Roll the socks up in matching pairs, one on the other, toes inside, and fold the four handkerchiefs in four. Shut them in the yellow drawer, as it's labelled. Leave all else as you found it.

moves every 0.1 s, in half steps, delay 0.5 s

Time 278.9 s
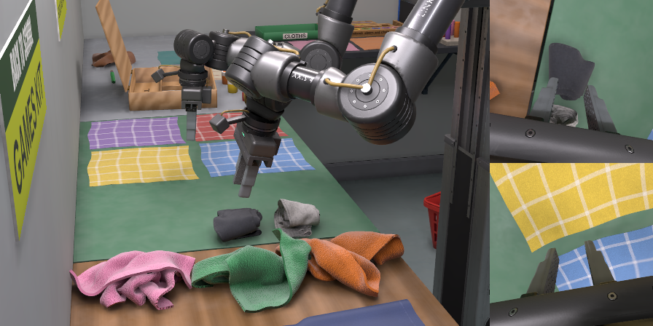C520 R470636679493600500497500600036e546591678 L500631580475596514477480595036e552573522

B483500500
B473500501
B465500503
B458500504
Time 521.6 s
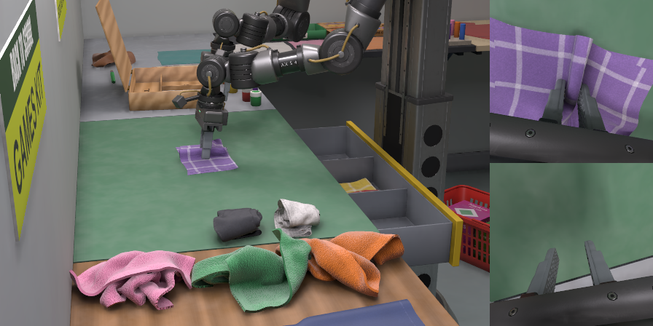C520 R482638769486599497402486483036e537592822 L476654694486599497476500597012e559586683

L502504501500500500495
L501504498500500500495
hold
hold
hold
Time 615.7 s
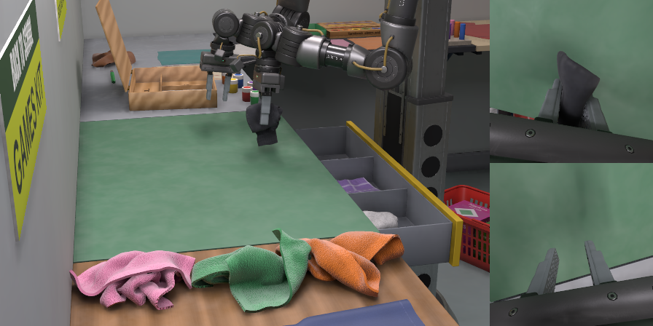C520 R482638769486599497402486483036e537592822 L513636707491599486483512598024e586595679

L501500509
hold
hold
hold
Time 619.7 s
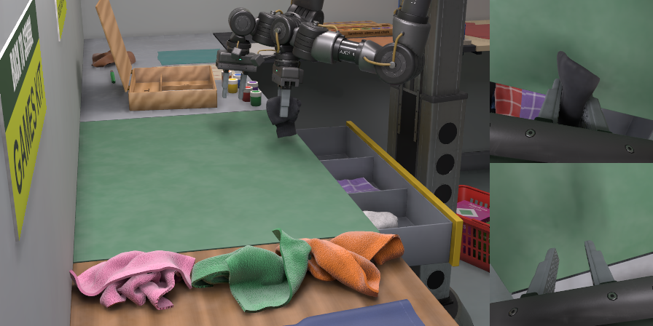C520 R494638774486599497402486483036e549592827 L527637724491599487483511598024e595594688

hold
hold
B499500500
B497500500
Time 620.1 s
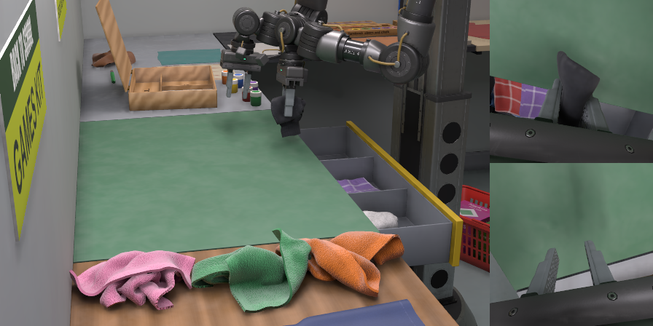C520 R496638774486599497402486483036e551592828 L530637725491599487483511598024e597594689

B496500500
B495500500
B493500500
B492500500
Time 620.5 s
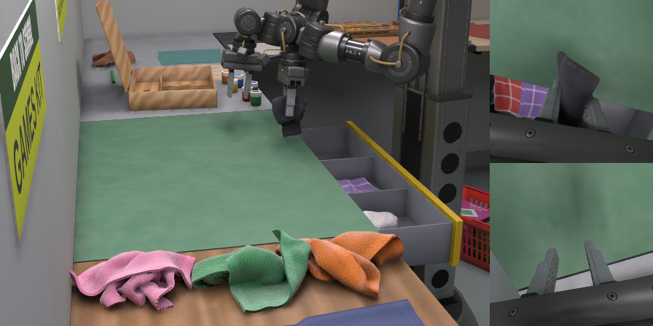C520 R497638775486599497402486483036e552592828 L530637725491599487483511598024e598594689

B491500500
B490500500
B490500500
B490500500
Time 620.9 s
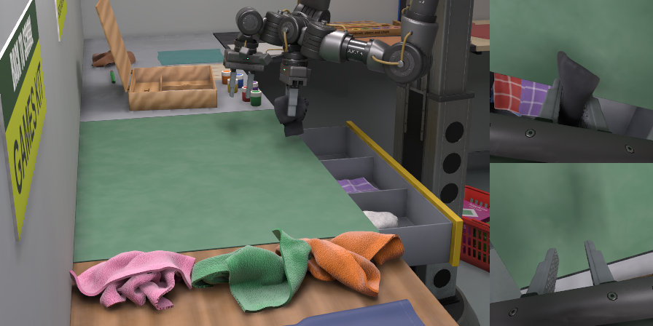C520 R499638775486599497402486483036e553592829 L532637726491599487483511598024e599594690

B490500500
B490500500
B491500500
B492500500
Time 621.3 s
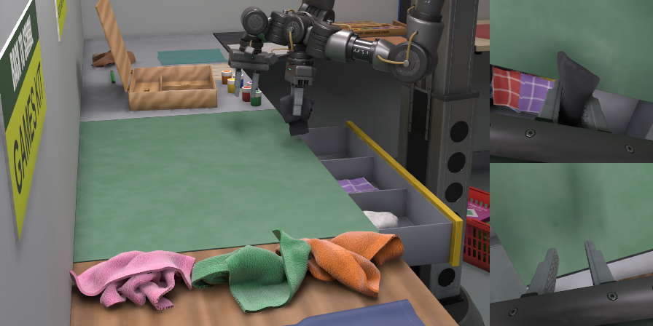C520 R502638777486599497402486483036e557592830 L536637727491599487483511598024e603594691

B492500500
B493500500
B494500500
B496500500
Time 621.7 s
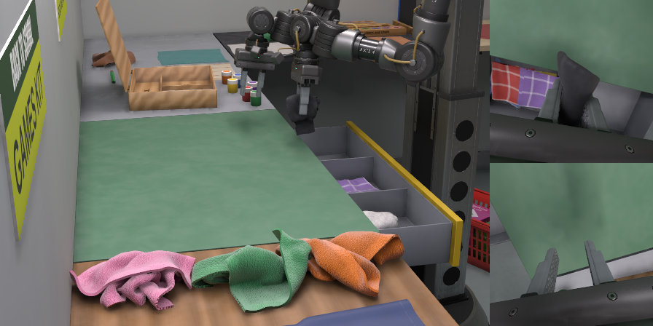C520 R507638779486599497402486483036e562592832 L540637729491599487483511598024e608594693

B497500500
hold
hold
B498500500
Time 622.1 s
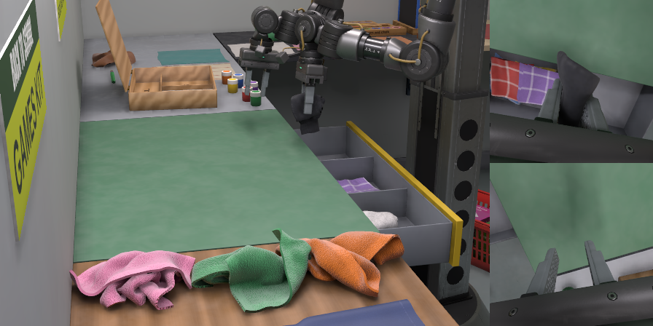C520 R510638780486599497402486483036e565592834 L543637730491599487483511598024e611594694

B496500500
B495500500
B494500500
B493500500
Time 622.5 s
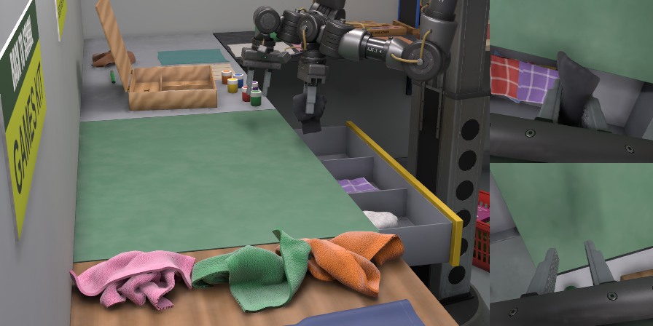C520 R510638780486599497402486483036e565592834 L544637731491599487483511598024e612594695

B492500500
B491500500
B490500500
B490500500
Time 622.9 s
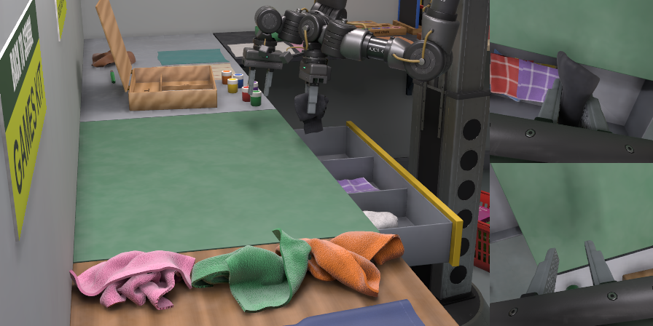C520 R512638781486599497402486483036e567592835 L546637731491599487483511598024e614594696

B490500500
B490500500
B491500500
B491500500
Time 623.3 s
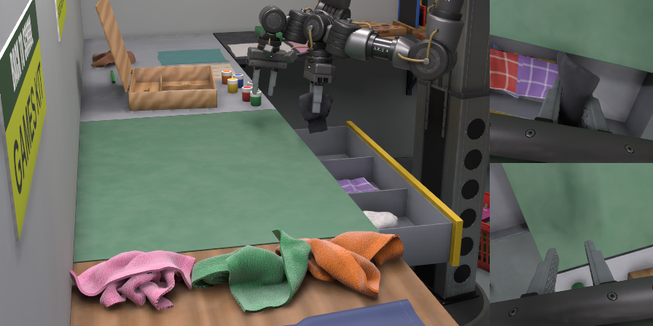C520 R515638782486599497402486483036e570592836 L549637733492599487483511598024e616594697

B491500500
B492500500
B494500500
B496500500
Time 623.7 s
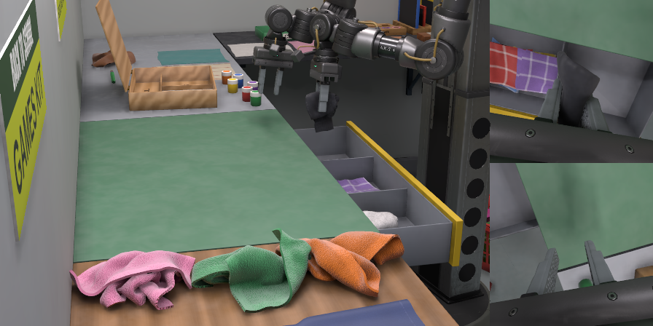C520 R520638784486599497402486483036e574592837 L553637734491599487483511598024e620594698

B497500500
hold
B499500500
B498500500
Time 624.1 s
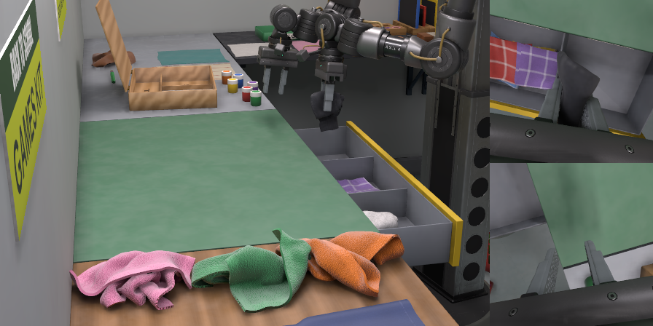C520 R523638785486599497402486483036e578592839 L557637736491599487483511598024e624594700

B495500500
B493500500
B492500500
B491500500
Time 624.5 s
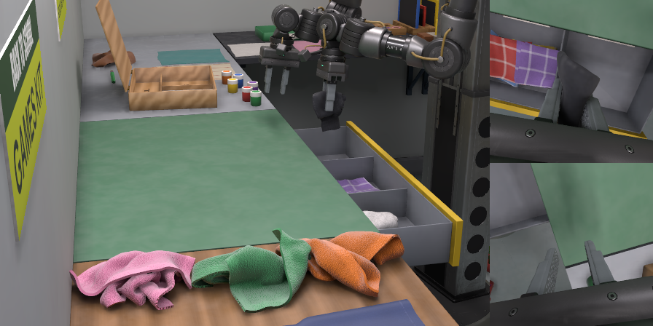C520 R524638786486599497402486483036e579592839 L557637736491599487483511598024e625594700

B491500500
B492500500
B493500500
B495500500
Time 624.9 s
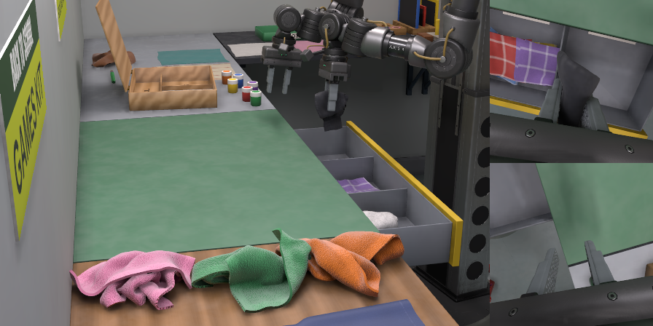C520 R526638787486599497402486483036e581592840 L559637737492599487483511598024e627594701

hold
hold
hold
L500504500
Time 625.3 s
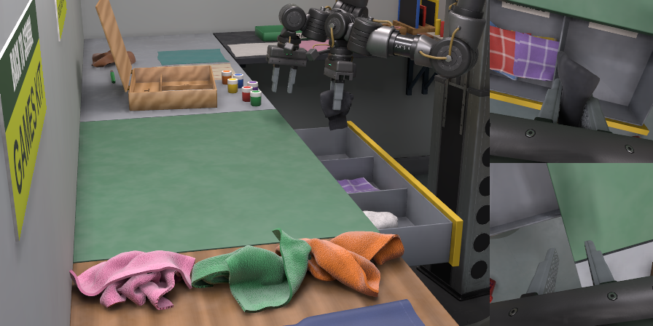C520 R530638788486599497402486483036e584592842 L563637738491599487483511598024e630594702

L500506500
L502512501
L500518500498500499500
L500526500
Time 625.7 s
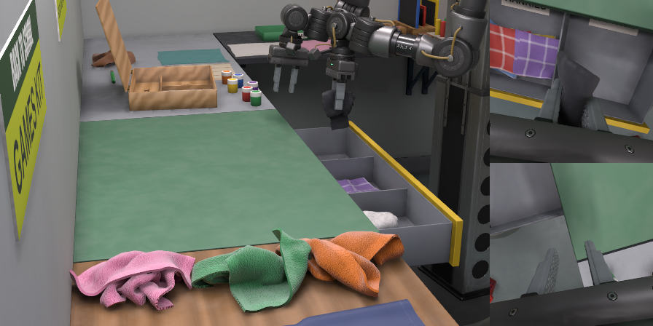C520 R530638788486599497402486483036e585592842 L564637739491599487483511598024e632594703

L499532502499500497500
L501536503499500497500
L499538502497500497500
L499540502
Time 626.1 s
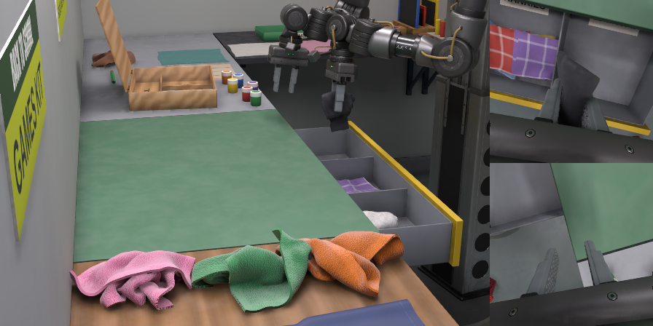C520 R530638788486599497402486483036e585592842 L564639739492599487483512598024e631594702

L499540504498500499500
L499542502498500499500
L499542502497500497500
L499542502
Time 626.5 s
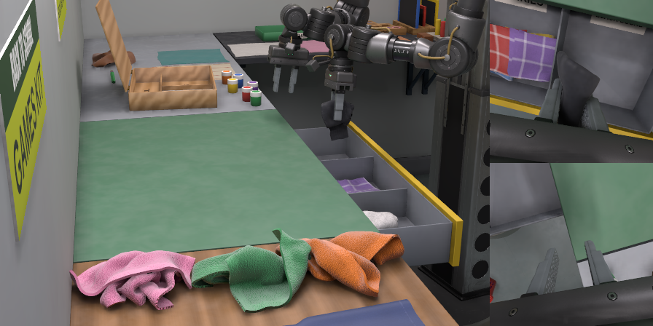C520 R530638788486599497402486483036e585592842 L564647739493599485483514598024e629594701

L501540504499500497500
L501538504
L501534504498502499500
L499532504
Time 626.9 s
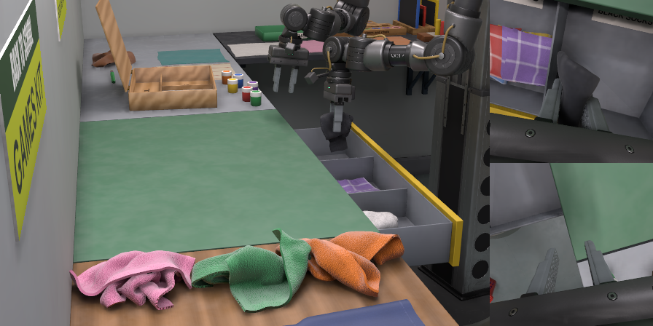C520 R530638788486599497402486483036e585592842 L563654739494598484483515597024e627593700

L499530504500500500500
L501530504501498498500
L501530504
L500526506501500498500
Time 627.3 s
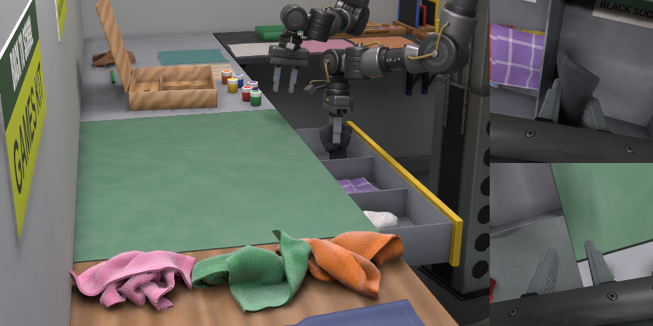C520 R530638788486599497402486483036e585592842 L563662740496598482483517597024e624592701

L497524508
L497522514504500499500
L496520518508500501500
L496518524512500502500
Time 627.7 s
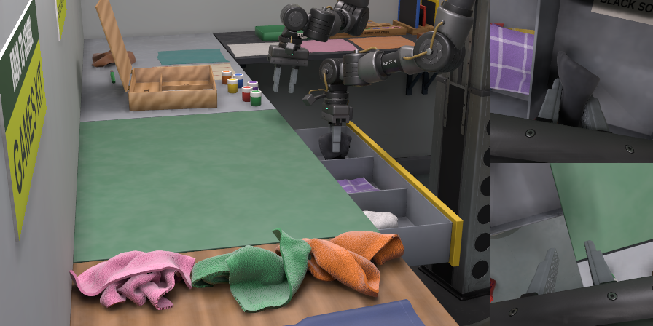C520 R530638788486599497402486483036e585592842 L563669741497598482483518597024e621591703

L497518527514500503500
L498514525514500503500
L499508516510500501500
L497504509
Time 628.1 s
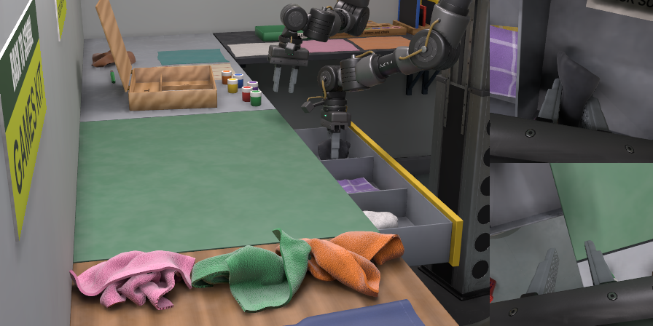C520 R530638788486599497402486483036e585592842 L563674743498599483483516597024e619591705

L499502504502500501500
hold
hold
hold
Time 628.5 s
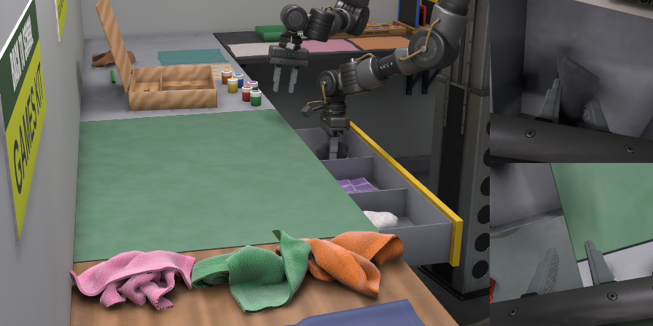C520 R530638788486599497402486483036e585592842 L562677748496600492483507598024e619591708

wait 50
Le494498494
Le481494487
Le472492482
Le468488483
Le467486486
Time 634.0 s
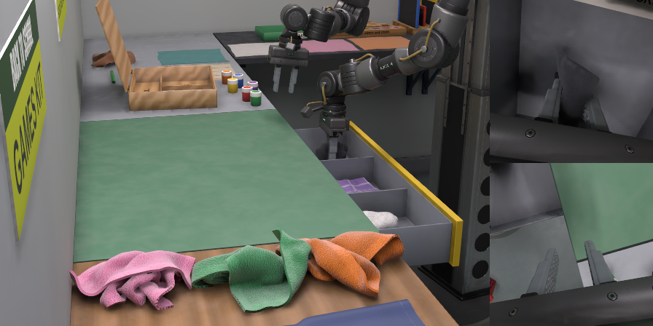C520 R530638788486599497402486483036e585592842 L562678749496600494483506598024e619591708

L501502503503500499500e474488491
L500504506504500499500e484494497
L498508512508500501500
L498512518512500502500
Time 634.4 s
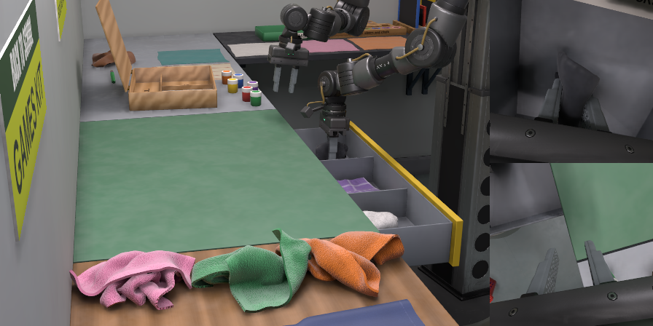C520 R530638788486599497402486483036e585592842 L562678749496600493483506598024e616590706

L497516520514500503500
L497516520514500503500
L497514516514500503500e494496500
L498512512512500502500e495498496
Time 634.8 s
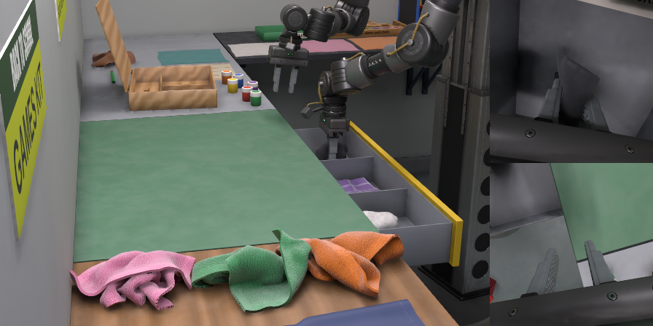C520 R530638788486599497402486483036e585592842 L562678750495600495483504598024e610588704

L497510508512500502500e500500494
L500510506512500502500
L501508504512500502500
L501508504512500502500
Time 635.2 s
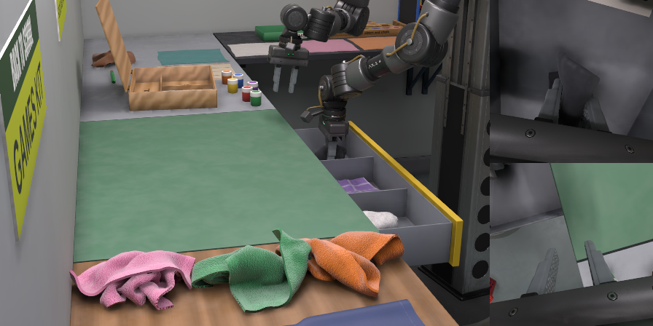C520 R530638788486599497402486483036e585592842 L561681753494600503483496598024e611588705

L499508504510500501500
L499506502508500501500
L499502502
hold
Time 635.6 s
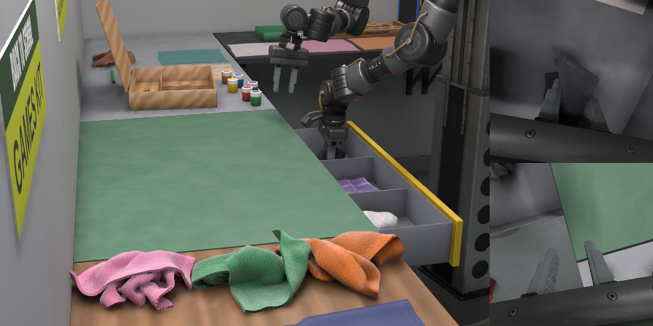C520 R530638788486599497402486483036e585592842 L561683755493599512483487598024e610587704

hold
hold
hold
hold
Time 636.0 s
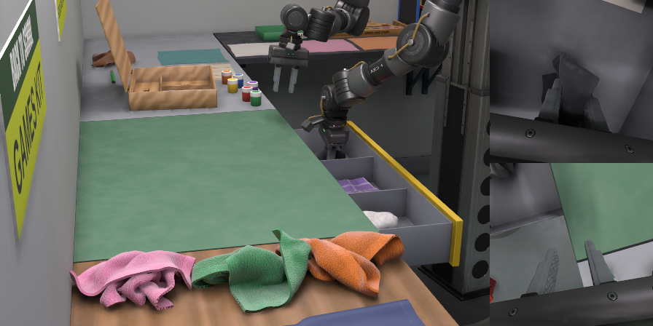C520 R530638788486599497402486483036e585592842 L560685756492598519483480597024e611588703

hold
hold
hold
L500500500500500500509
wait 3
L501500498500500500508
hold
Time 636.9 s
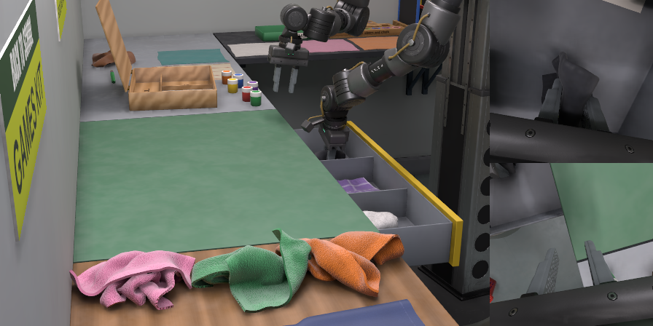C520 R530638788486599497402486483036e585592842 L561685756492598519483479596028e611588703

L501500496500500500508
L501498496
L502498494500500500508
L500498494
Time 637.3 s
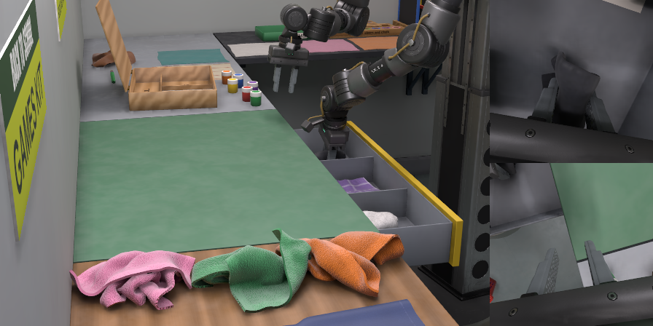C520 R530638788486599497402486483036e585592842 L561685756492598519483479596039e611588703

L501498492500500500508
L501498492
L503496492500500500508
L502496494
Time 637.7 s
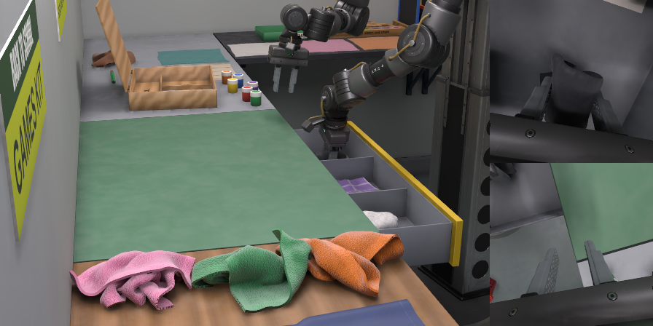C520 R530638788486599497402486483036e585592842 L561684755492598519483479596055e611588702

L502496494500500500507
L500496494
L500494494500500500508
L500494494
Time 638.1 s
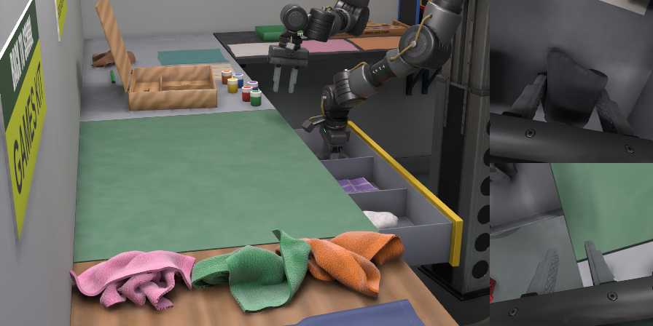C520 R530638788486599497402486483036e585592842 L561684754492598519483479596073e612588700

L502494494
L501490496
L501484496498500499500
L501476496496500501500
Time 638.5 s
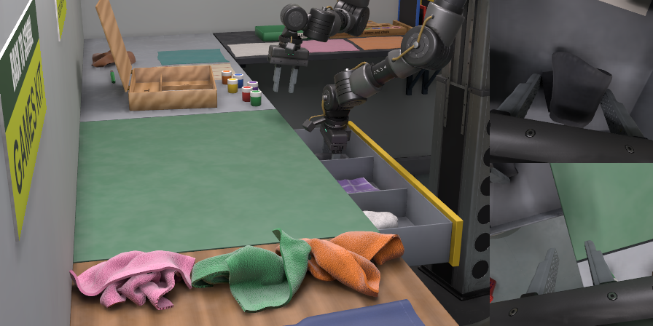C520 R530638788486599497402486483036e585592842 L561683752492598519483479596088e613589699

L499468496496500501503
L501464496496500499500
L501464496494500498500
L501468498494500498500
